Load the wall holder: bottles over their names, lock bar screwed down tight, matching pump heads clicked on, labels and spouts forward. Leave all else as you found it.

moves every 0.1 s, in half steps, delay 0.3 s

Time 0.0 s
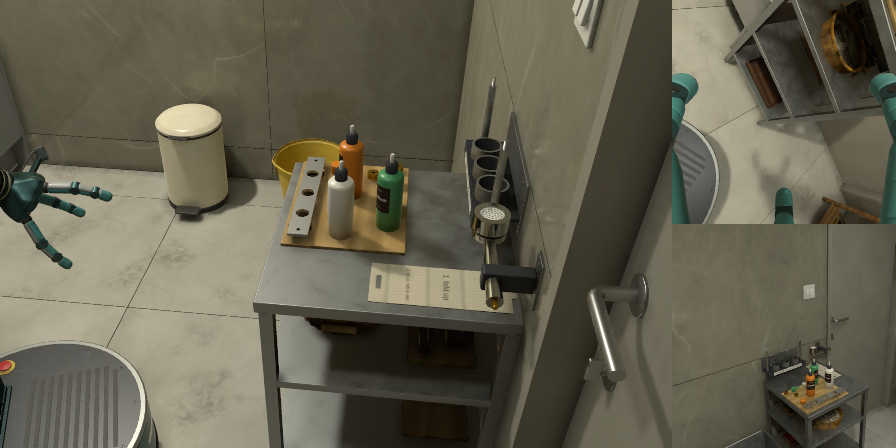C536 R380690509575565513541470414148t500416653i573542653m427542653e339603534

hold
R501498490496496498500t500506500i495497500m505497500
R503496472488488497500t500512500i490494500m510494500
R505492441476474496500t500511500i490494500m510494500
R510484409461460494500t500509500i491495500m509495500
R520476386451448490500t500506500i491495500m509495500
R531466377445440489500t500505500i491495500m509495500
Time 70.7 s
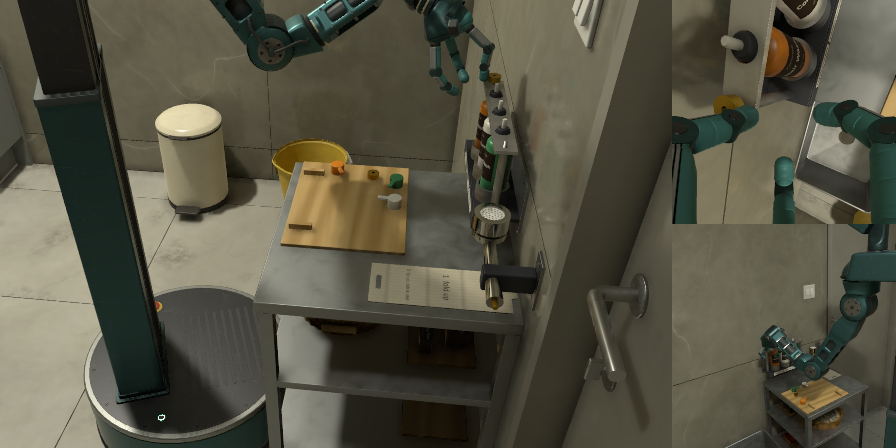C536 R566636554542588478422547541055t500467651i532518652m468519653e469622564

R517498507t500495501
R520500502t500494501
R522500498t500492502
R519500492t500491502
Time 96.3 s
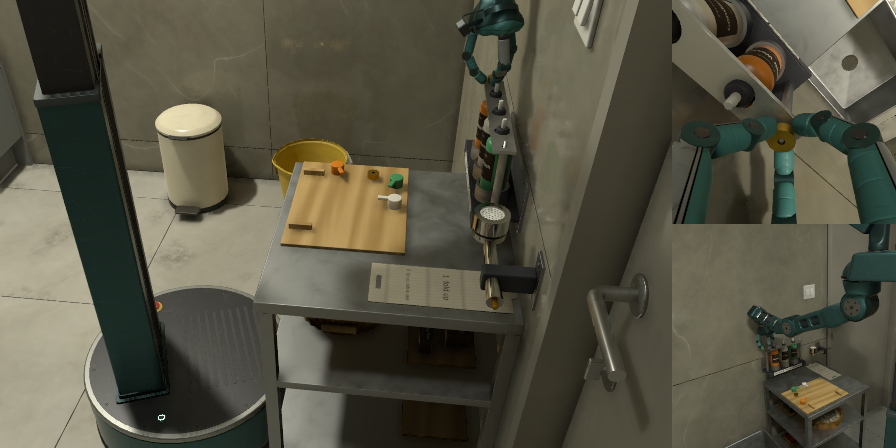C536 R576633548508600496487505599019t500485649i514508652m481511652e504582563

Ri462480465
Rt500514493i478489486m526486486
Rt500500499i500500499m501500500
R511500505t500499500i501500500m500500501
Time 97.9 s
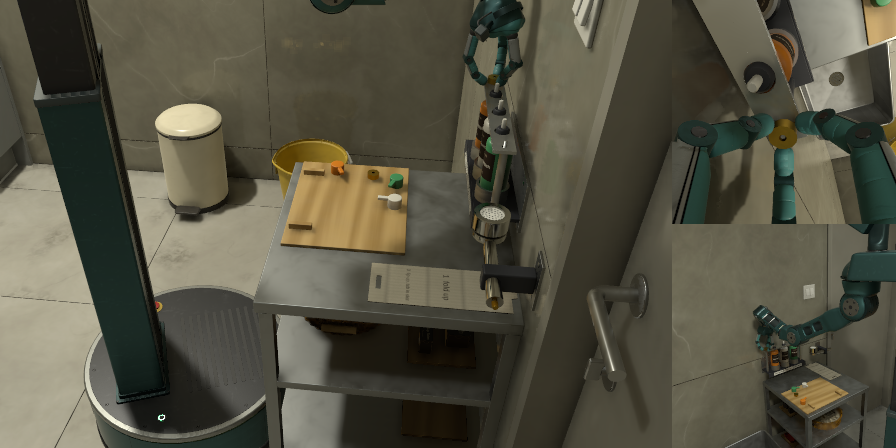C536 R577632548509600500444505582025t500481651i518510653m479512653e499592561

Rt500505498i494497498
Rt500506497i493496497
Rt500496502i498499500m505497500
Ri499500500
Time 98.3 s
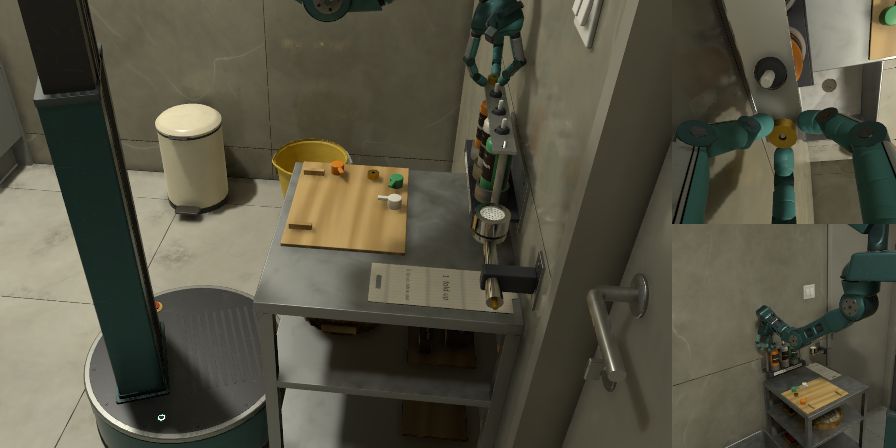C536 R578632549510600501434506575027t500481650i519511653m479512653e497596559

Rt500496502m505497500
Rm505497500
Rt500501500i498499499m502499499
Rt500514494i481489490m518490489
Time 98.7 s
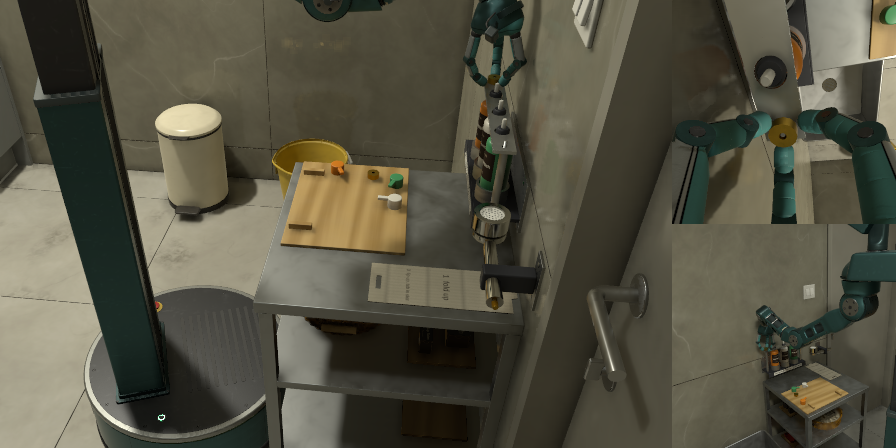C536 R578632549510599501434506575026t500478652i519511653m483510653e497596559

Rt500527486i466481476m532482475
Rt500533478i457475462m540477462
R502500498500510500500t500531479m539478463
R502500498500528500500t500531479m538478464
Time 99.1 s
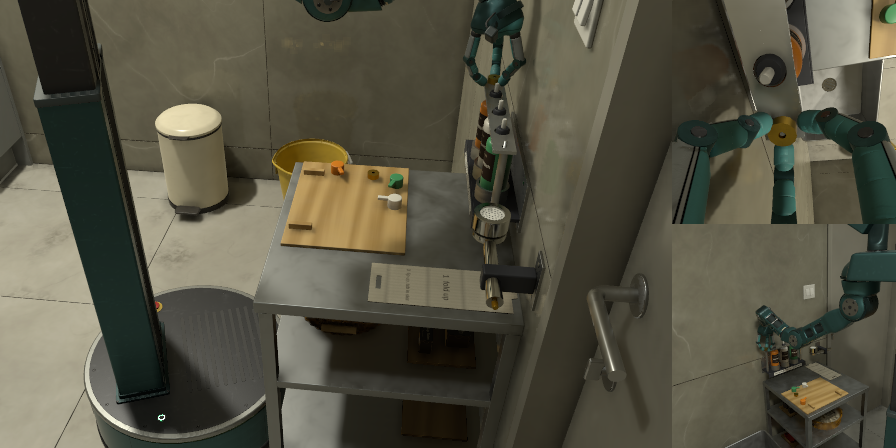C536 R578632549510599501434506575022t500481651i519511653m485508652e497596559

R502500498502550498500
R500500498502570496500i458476463
R498500498500572496500
R498500500500562496500
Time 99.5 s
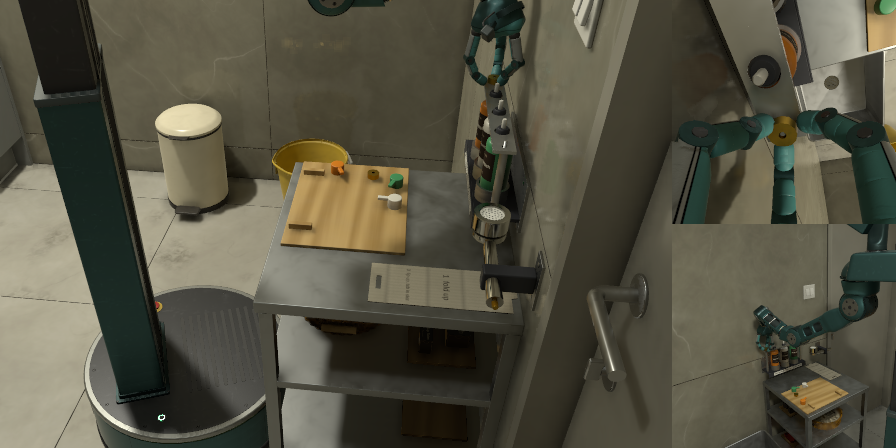C536 R578632549509600500445505583020t500482651i519511653m487508651e499593560

R502500500500544496500
hold
R506500497500510498500
hold
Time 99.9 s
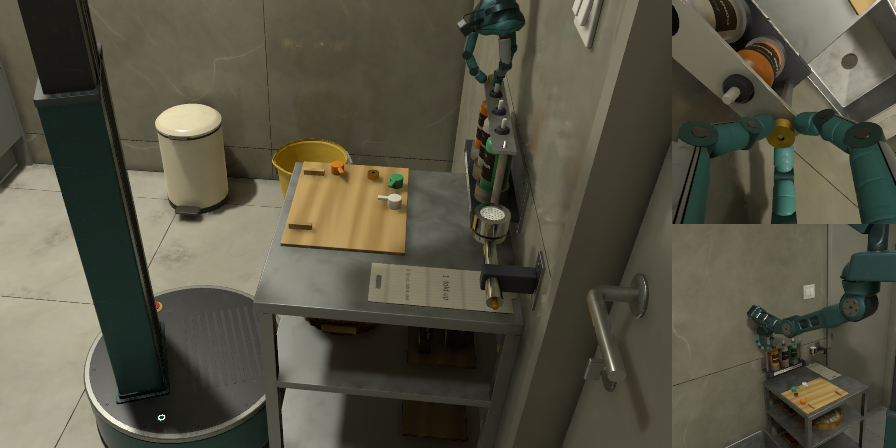C536 R577632549508600496487505599020t500482650i516510652m485509652e504582563

hold
hold
Rt500516492i477487486m523487486
Rt500501500i499500500m501500500
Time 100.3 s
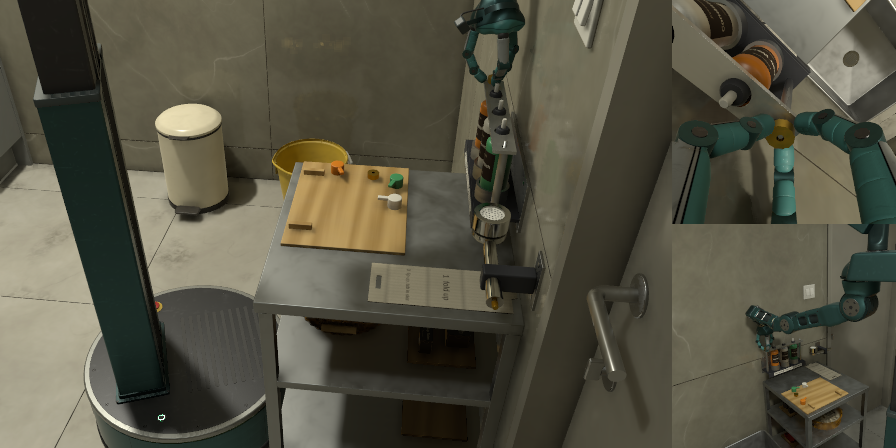C536 R577632549507600495491505599020t500482650i516510652m485509652e506578564

Rt500499500i501500500m499500500
Rt500498500i501501500
Rm500500499
hold
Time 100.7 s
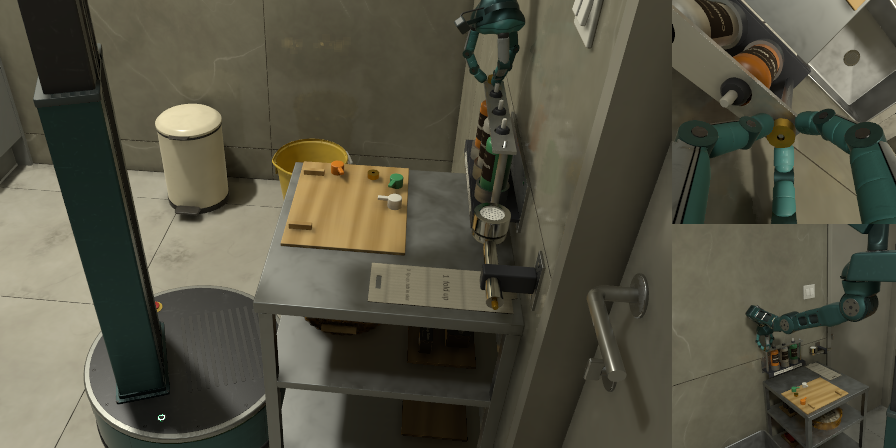C536 R577632549507600495491505599021t500481651i517510653m484509652e506578564

R500502500500492498500t500501500i499499499
R500502500500476498500t500502500
R500502500500458500500
R500500498500444500500
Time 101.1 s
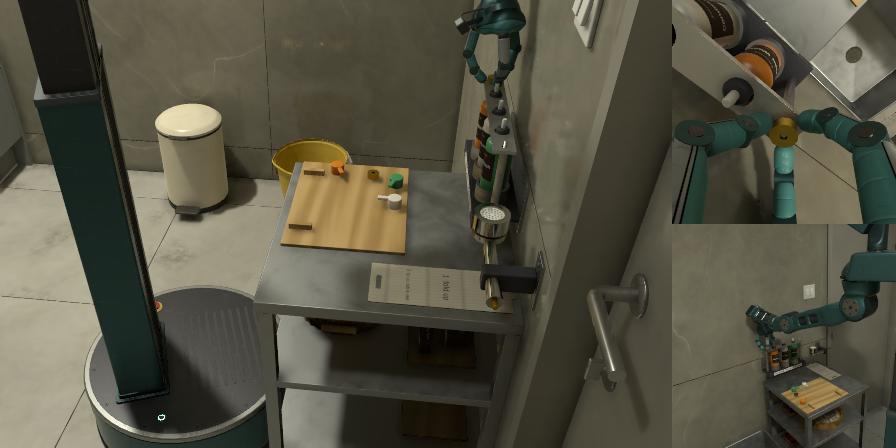C536 R578632549508600495493505600026t500479651i520511653m482510652e506578563

R500500498500442500500t500501499
R500500500500452500500
R500500500500468500500t500501499
R500500500500486500500m501500500
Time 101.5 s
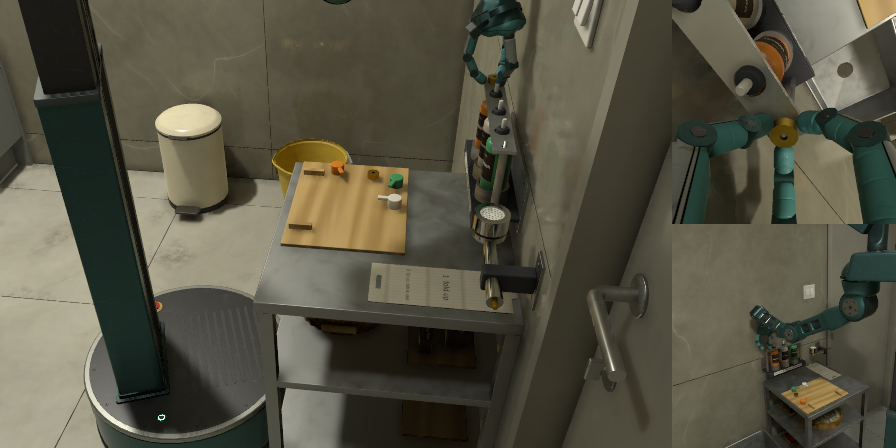C536 R578632549510599498460505592024t500481651i519511652m483510652e501588562

R500500502500496500500t500502499
hold
hold
hold
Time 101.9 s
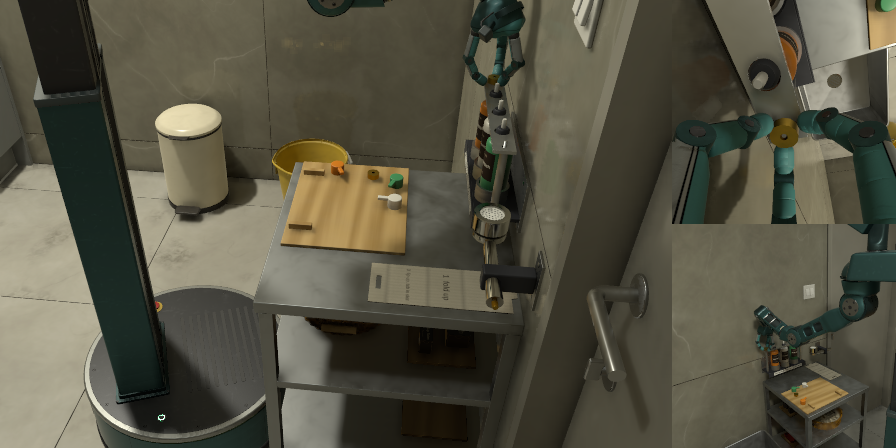C536 R578632549510600500443505582024t500481650i519511652m483510652e499593560

Rm501499500
R498502502
Rt500503499
Ri498499500
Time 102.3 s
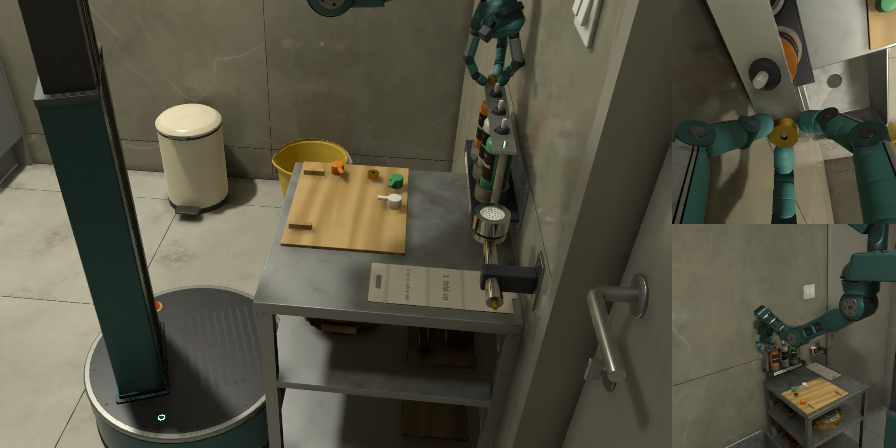C536 R578632549510600500443505582024t500481650i519511652m483510652e499594560

R500500502
hold
Rt500502500i492495497m507496497
Rt500515493i476486485m524486485
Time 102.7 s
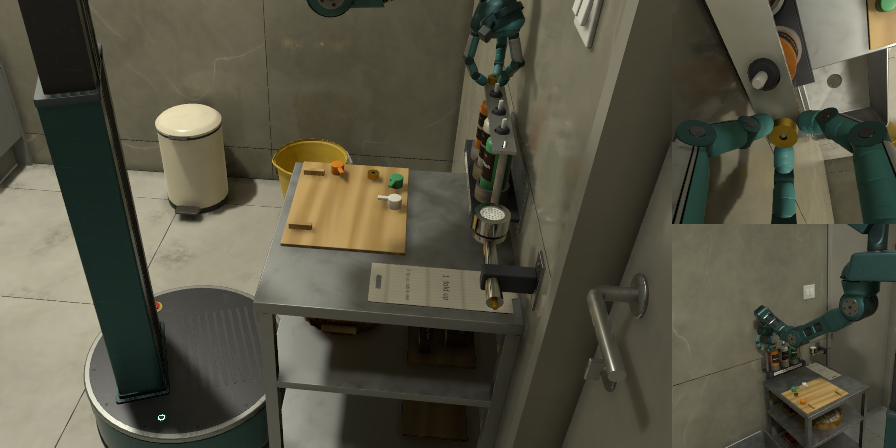C536 R578632549510600500443505582024t500481650i519511652m483510652e498594560

Rt500527484i463479470m536479471
Rt500531479i459476463m538478465
R500500502500502500500t500530480m537478466
R500500502500516498500
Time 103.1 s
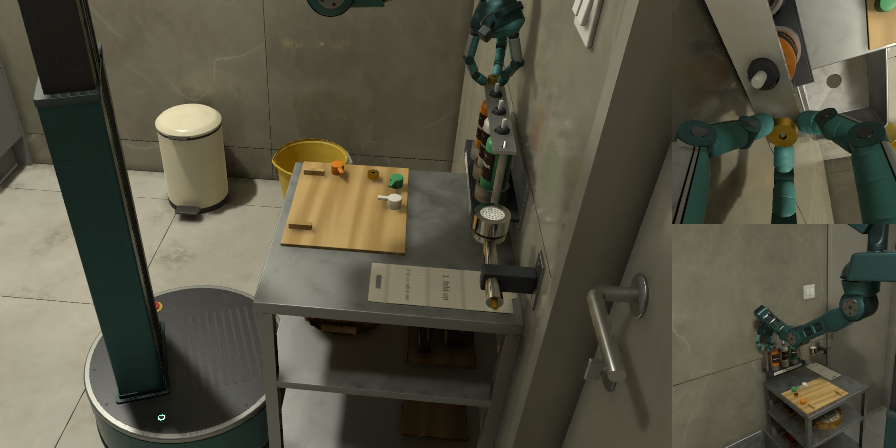C536 R578632549510600500443505582022t500481651i518511652m485509652e499594560

R500500502502532496500
R498500504502548496500
R500500504500560496500
R502500502500556498500i462478465
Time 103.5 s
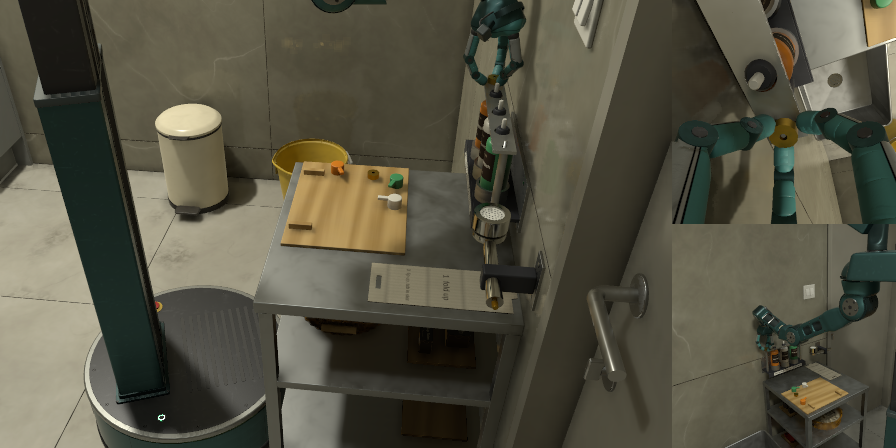C536 R578632549509600499450505586020t500483650i518510652m485508651e499592561

R506500503500544496500
R509498505500528496500t500526483i464479467m541476465
hold
hold
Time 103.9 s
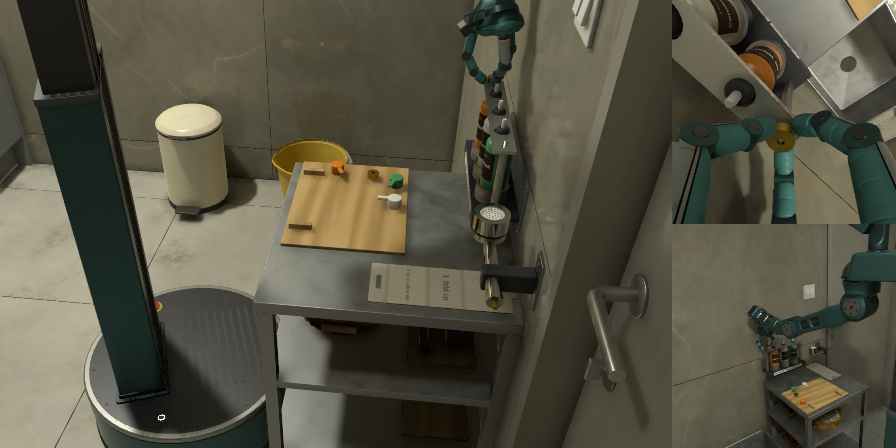C536 R576633548508600496484505599019t500485649i514508651m482511652e504583563

Rt500520488i472484477m535480476
Rt500507497i489494494m513492495
R512498505502504496500t500499500i501500500m500500501
R511500505502488496500t500499500i501501500
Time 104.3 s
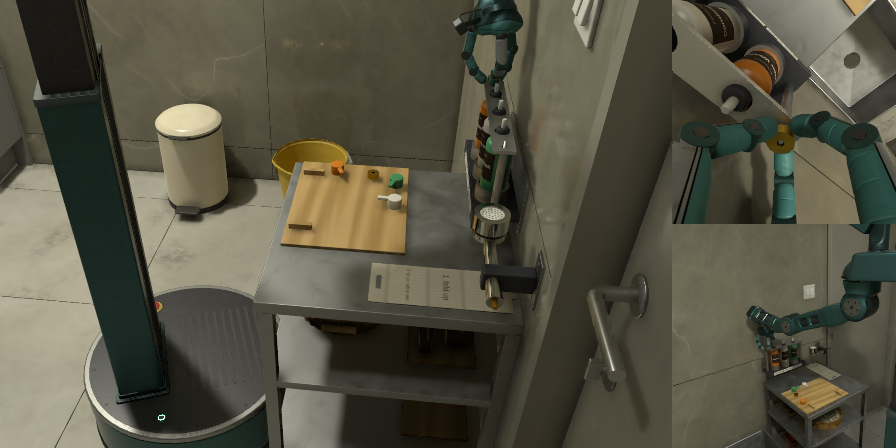C536 R576633548507600495490506599019t500485649i514508651m481511652e505580564

R511500507502466498500m500500499
R507502505502444500500m500500499
R502502504502430500500t500501499i498499499
R502500500502434498500m500500501
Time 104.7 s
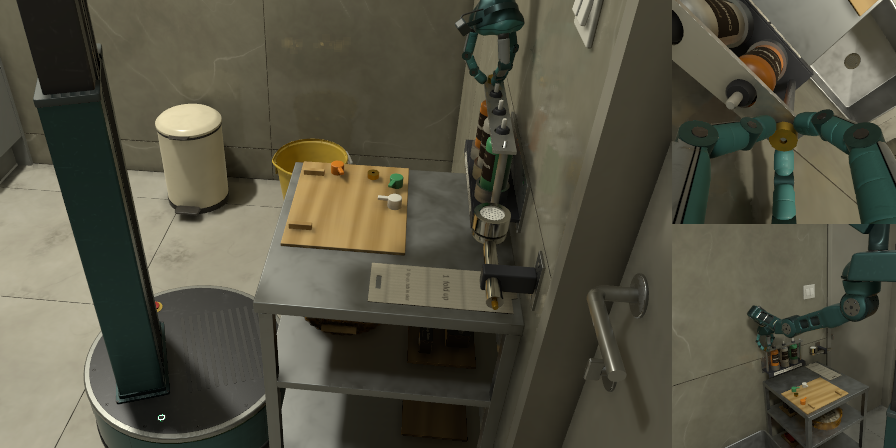C536 R577632548509600496482506598023t500483650i516509652m480512653e504582563

R502500502500448498500t500503498i498499499m501500500
R504500504500470498500t500504498
R504500504500488498500t500505498i496498498
Ri495497498
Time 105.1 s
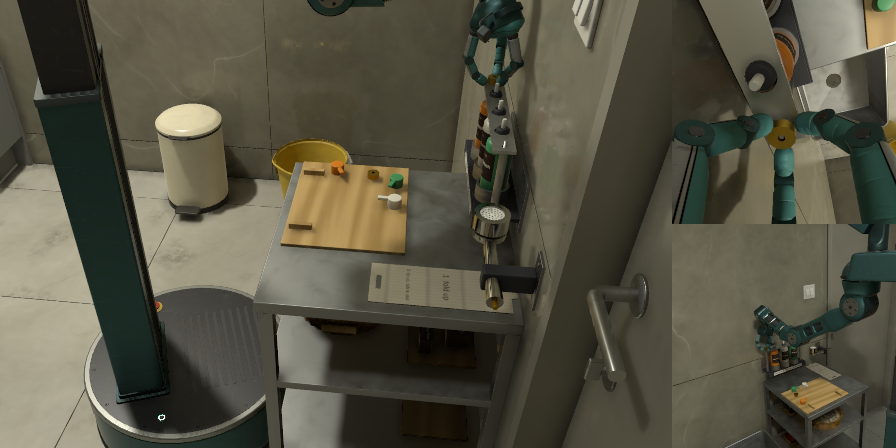C536 R577632549509600500444505583025t500480650i517510652m480512652e499593560

Rt500506498
Rt500496502i498499499m502499500
Rt500495502i499499499m504498500
Rt500495502i499500500
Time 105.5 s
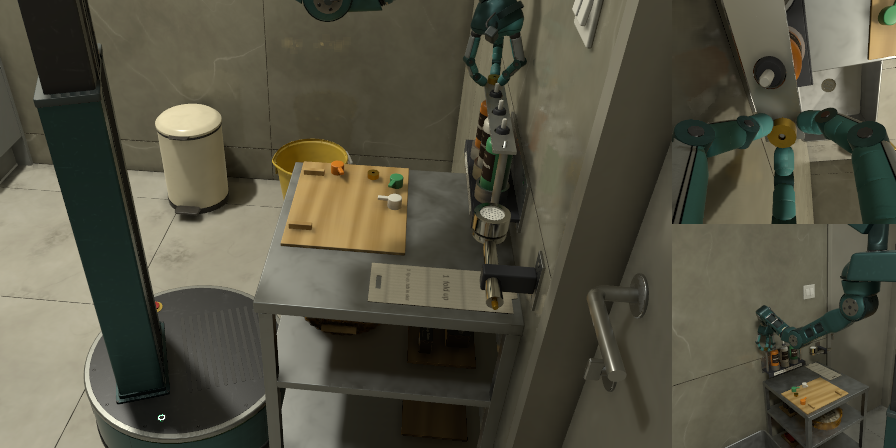C536 R577632549510600501434505575026t500480650i519511653m480511652e497595559

Rm504498500
Rm504498501
Rm504498500
Rt500503499i495497498m504498498
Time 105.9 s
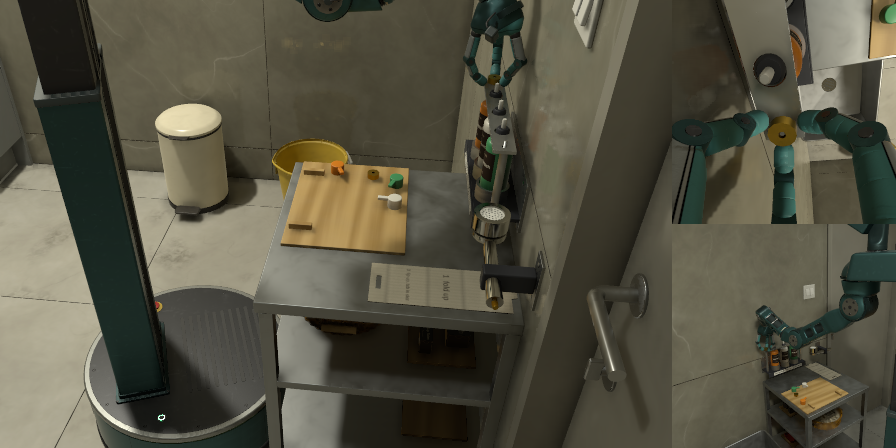C536 R578632549510599501434506574027t500476652i519511653m483510652e497596559

Rt500514494i481489489m517490489
Rt500526486i467481476m531482475
Rt500532480i458476463m539478463
R502500498500504500500m538478464
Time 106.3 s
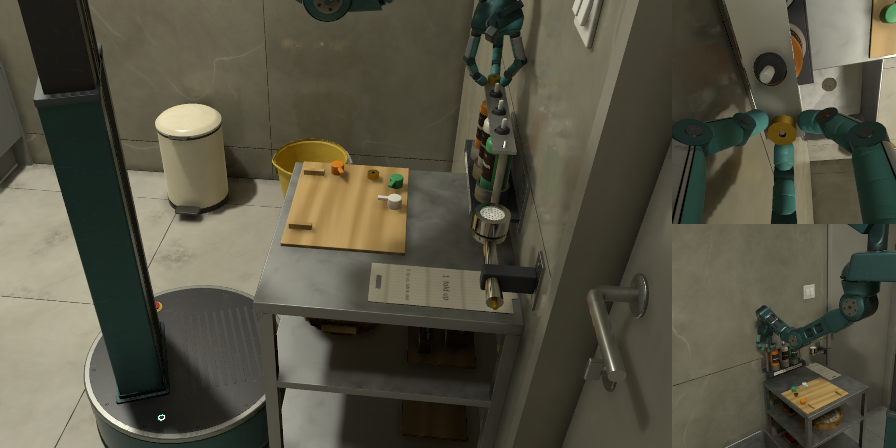C536 R578632549510599502433506574025t500477652i519511653m485508653e497596559

R504500498500520498500m537479465
R504500498500540498500m536479466
R502500496502562498500
R502500496502574498500
